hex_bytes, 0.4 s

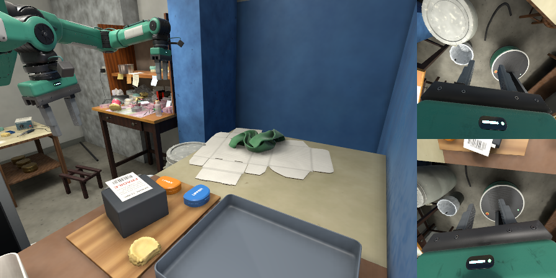R -361 167 544, 4 99 11, -35 12 -93, 50. L -215 111 1071, -4 99 -10, -28 -11 -95, 50. Base. Camera 396, -1 37 93, 100 3 0

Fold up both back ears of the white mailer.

8008008008008008008B38C48879B07BC80283C8C6800800800
